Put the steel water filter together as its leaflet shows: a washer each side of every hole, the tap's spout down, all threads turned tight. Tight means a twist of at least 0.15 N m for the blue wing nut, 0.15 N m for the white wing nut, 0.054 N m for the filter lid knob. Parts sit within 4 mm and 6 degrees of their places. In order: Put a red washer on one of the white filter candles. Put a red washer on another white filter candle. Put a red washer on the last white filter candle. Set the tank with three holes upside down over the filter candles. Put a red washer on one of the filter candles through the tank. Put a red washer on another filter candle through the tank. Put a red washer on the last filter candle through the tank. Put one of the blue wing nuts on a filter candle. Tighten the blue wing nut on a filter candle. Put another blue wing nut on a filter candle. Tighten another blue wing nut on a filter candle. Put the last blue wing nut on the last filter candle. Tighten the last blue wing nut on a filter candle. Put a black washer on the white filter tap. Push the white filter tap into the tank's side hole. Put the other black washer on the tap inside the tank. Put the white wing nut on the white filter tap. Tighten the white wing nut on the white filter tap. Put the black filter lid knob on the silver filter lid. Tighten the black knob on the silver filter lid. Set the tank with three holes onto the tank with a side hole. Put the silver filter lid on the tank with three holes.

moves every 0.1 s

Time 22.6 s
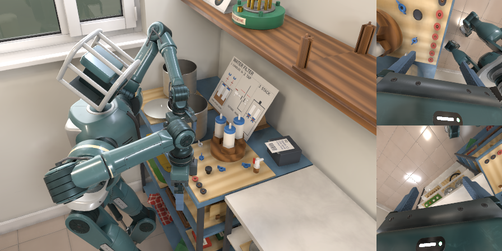C536 R496687427501600500506500600110e429645397 L493726543500600500409500458110e471636606

L525502493500496500485e520514498
L541506491500493500500e530523496
L552509491500491500483
L557513495500490500500e531526489
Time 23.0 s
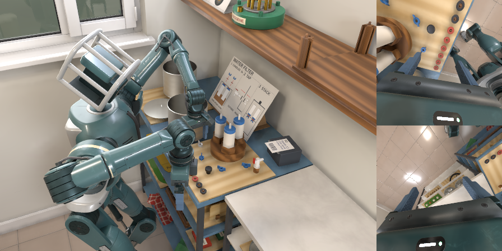C536 R496687427501600500506500600110e429645397 L508727539500600500413500450086e482643603

L558517498500490500488e529528489
L558521501500490499500e527527487
L557522502501491499489e526531487
L556522503500491499500e524532486
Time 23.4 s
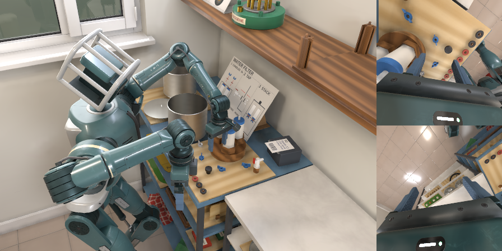C536 R496687427501600500506500600110e429645397 L535736539499600500422500437065e494656598

L556524505500490499489
L555525507500490499500
L553527509500491500489
L550530513500491499500
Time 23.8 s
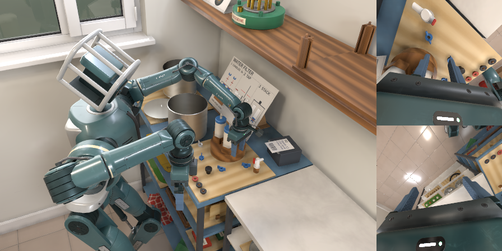C536 R496687427501600500506500600110e429645397 L558747542499600499432499427045e502669590

L544533514501491499500
L528530510501494499500
L512524504e505524495
L503513501
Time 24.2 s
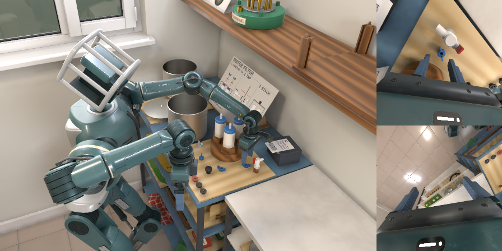C536 R496687427501600500506500600110e429645397 L568758545499600500437500422045e507682583

hold
hold
L500500500
L500501500500500500497
L500506498
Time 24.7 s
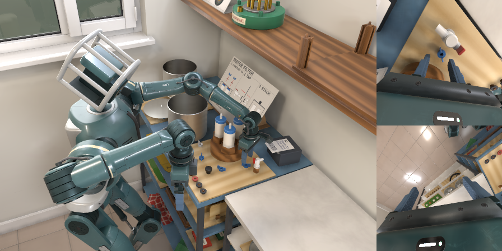C536 R496687427501600500506500600110e429645397 L568759545500600500437500422045e507683584

L499512496500500500494
L499518496
L500520497
L500517499500499500500
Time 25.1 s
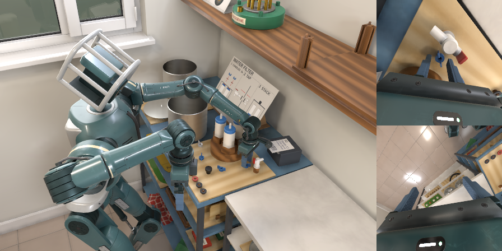C536 R496687427501600500506500600110e429645397 L568765544500600500437500422039e507687582

L500510500
L500505500
hold
L500501500500500500474
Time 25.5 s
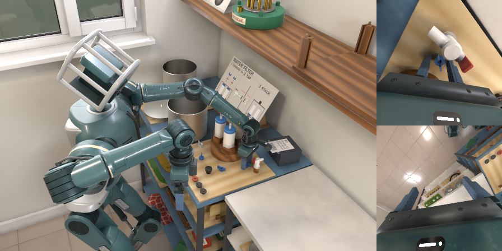C536 R496687427501600500506500600110e429645397 L568768544500600500438500421039e508689582

hold
hold
hold
hold
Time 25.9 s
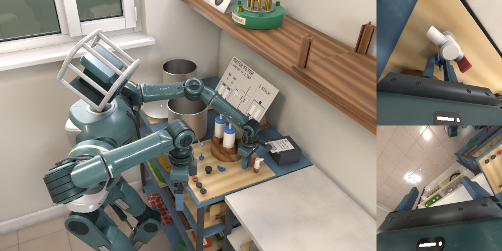C536 R496687427501600500506500600110e429645397 L568768544500600500438500422022e508689582

hold
L501500500
L501495498
L497491493
L483491481
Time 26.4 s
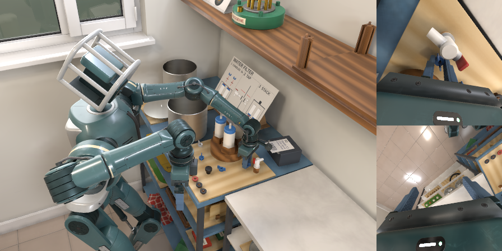C536 R496687427501600500506500600110e429645397 L568766543500600500438500421022e508688581

L469496471
L464501468
L467504472499500500500
L479507483
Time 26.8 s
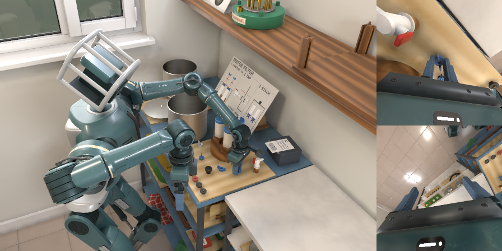C536 R496687427501600500506500600110e429645397 L554766531500600500438500422022e507682582

L493507494
L499505499
L500502500
hold
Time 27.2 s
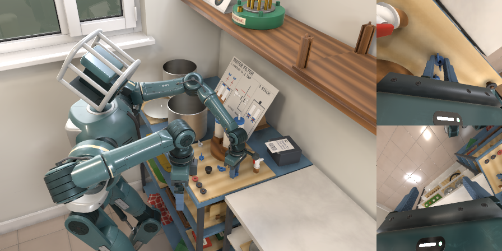C536 R496687427501600500506500600110e429645397 L552768529500600500438500421022e507683581

hold
L500500500500500500517
hold
hold
hold
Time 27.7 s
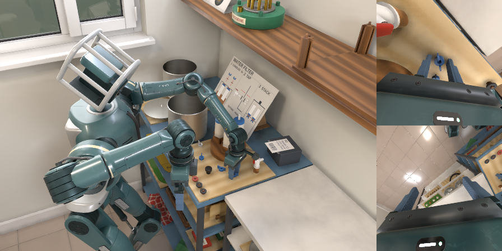C536 R496687427501600500506500600110e429645397 L552768529500600500438500421039e507683581

L500499500
L501493500
L500486501
L494476504500498500500e495479508
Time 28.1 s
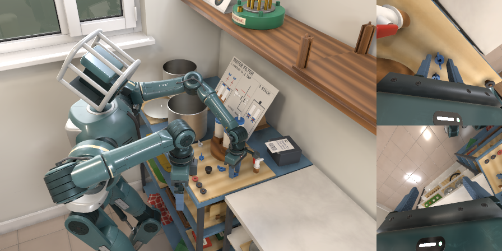C536 R496687427501600500506500600110e429645397 L552765529500600500438500422039e507681582

L486470509500494500505
L474472518500489500500
L464482524500486500500
L473499518500490500500e491493526
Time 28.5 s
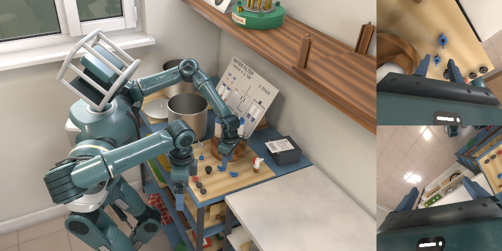C536 R496687427501600500506500600110e429645397 L542755536501600500449500414044e502669592

L489512507500495501500e499510513
L498513501e503513503
hold
hold
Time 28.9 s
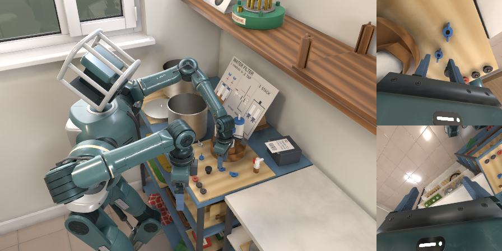C536 R497687427501600500506500600110e429645397 L539758538500600500453500412044e502672595

hold
L500507500500501500497
L500513501
L499519502500501500497
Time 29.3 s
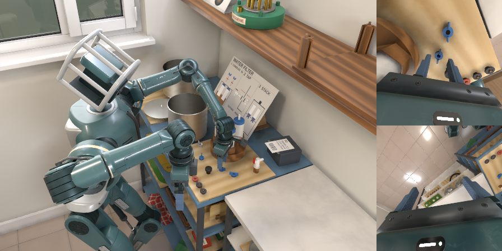C536 R496687427501600500506500600110e429645397 L539761538500600500453500412041e502674595

L499521502
L499518501
L500512500
hold
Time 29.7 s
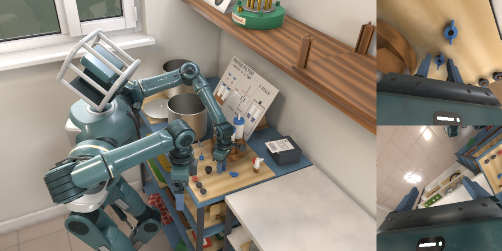C536 R496687427501600500506500600110e429645397 L539768539500600500452500412039e503677594

hold
L500500500500500499473
hold
hold
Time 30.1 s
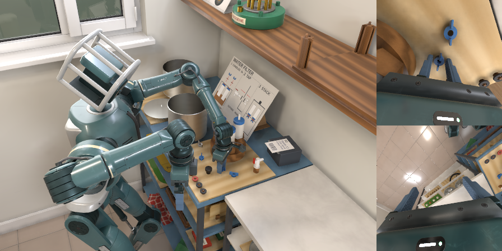C536 R496687427501600500506500600110e429645397 L539768538501600500452500412028e503677594

hold
hold
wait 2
L500496498
L499492495
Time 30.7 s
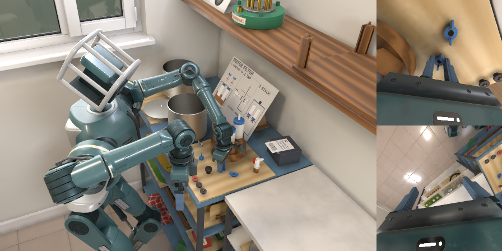C536 R496687427501600500506500600110e429645397 L539768539501600500452500412023e503677594

L497494485
L495501478
L496505483
L498506493
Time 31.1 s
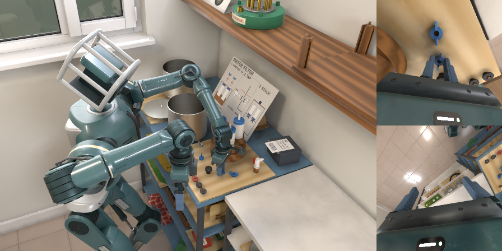C536 R496687427501600500506500600110e429645397 L537767532501600500452500412023e505677590

L500504500
hold
hold
L500500500
L500500500500500500515
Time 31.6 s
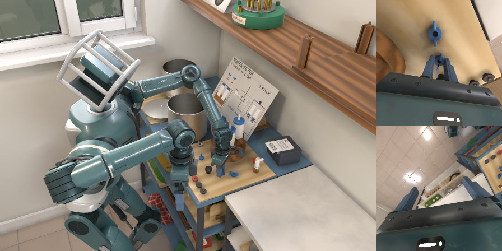C536 R496687427501600500506500600110e429645397 L537768532501600500452500412023e505678590

hold
hold
hold
L500499500
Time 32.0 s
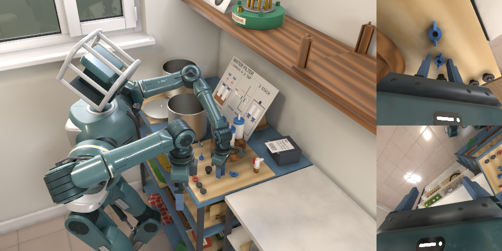C536 R496687427501600500506500600110e429645397 L537768532501600500452500412038e505678589

L500493500
L499486501500501500500
L495476506501505500500
L490470514502510501503
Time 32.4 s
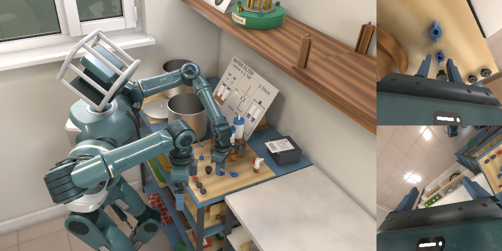C536 R496687427501600500506500600110e429645397 L537763533501600500450501414038e504675591

L481472528504520501500
L473480541506529502500
L470486548507533503500e478484538
L472490551507534503500e476492541
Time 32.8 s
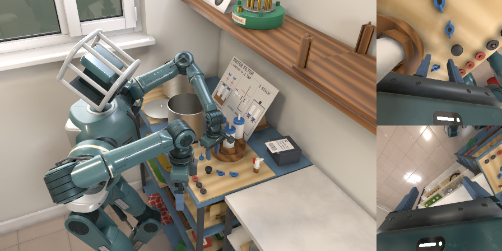C536 R496687427501600500506500600110e429645397 L528754545500600506426504433041e496667605

L476495553507534504500e476507544
L480500556507534505503e474516545
L485504556507533506500e473520542
L487508553507529506500e473521537
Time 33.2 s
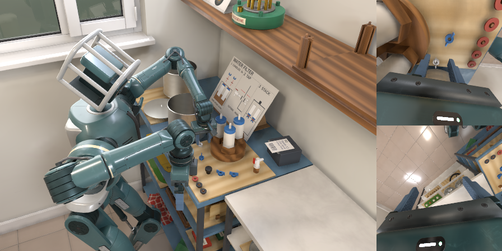C536 R496687427501600500506500600110e429645397 L519752568501599516403504477044e485672624

L492514536505519504500e483517523
L497516517502508502500e494513509
L500512505e500508502
Le501506500
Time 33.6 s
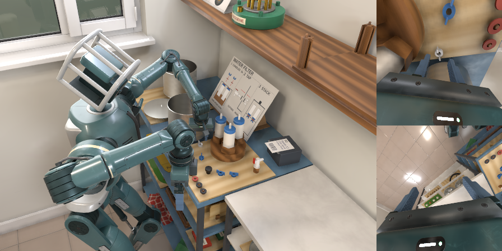C536 R496687427501600500506500600110e429645397 L516758581500598521400500500044e480678630

hold
hold
L501506501500500500497
L501513503500500500495
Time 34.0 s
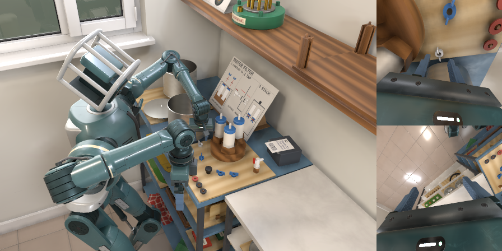C536 R496687427501600500506500600110e429645397 L516759581500598521400500500044e480679630

L501519504
L501521505e501517502
L500517504e499516504
L500511503500500500473
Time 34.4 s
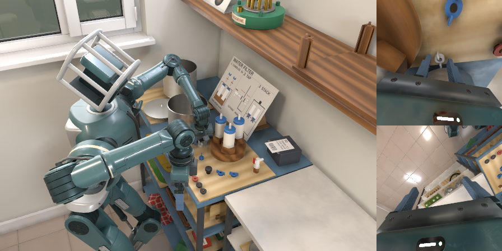C536 R496687427501600500506500600110e429645397 L517767583500598521400500500039e481684631

L500505501
hold
hold
L500499500
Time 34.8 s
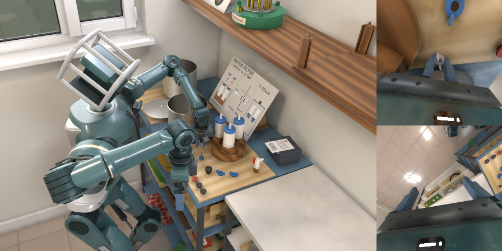C536 R496687427501600500506500600110e429645397 L517768583500598521400500500022e481685631

L497493498
L495485492500502500500
L491477475500506500500
L490473457500510500500
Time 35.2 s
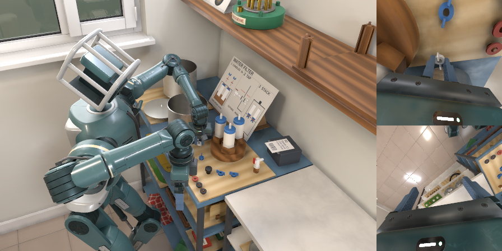C536 R496687428501600500506500600110e429645397 L515762578501598521400500504022e482683630

L496476446499511500500e528483467
L504483442499512500500
L512491441499512500500
L517497441500512500500
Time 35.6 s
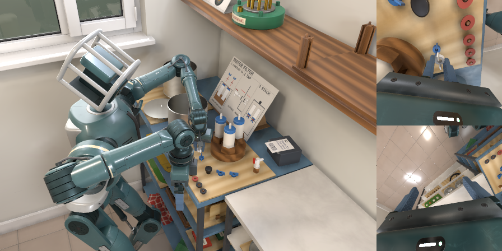C536 R496687427501600500506500600110e429645397 L515755555504598520402500521022e495678613

L521501443500512500500
L524504444499512500500
L530510448499512500500
L535516454500512499500
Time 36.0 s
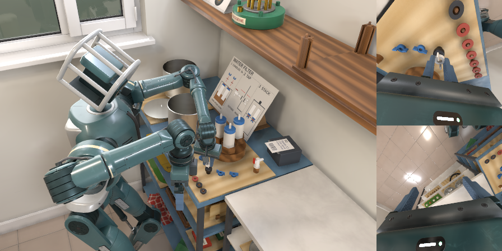C536 R496687427501600500506500600110e429645397 L523756534507598519406500535022e505680591

L538523463500511499500
L536528473500510499500
L524524486500506499500
L510515496
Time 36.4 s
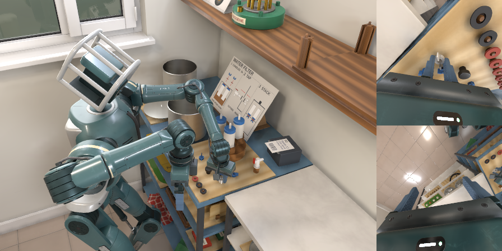C536 R496687427501600500506500600110e429645397 L538766519510598518413499549022e508689576

L503507501
hold
hold
hold
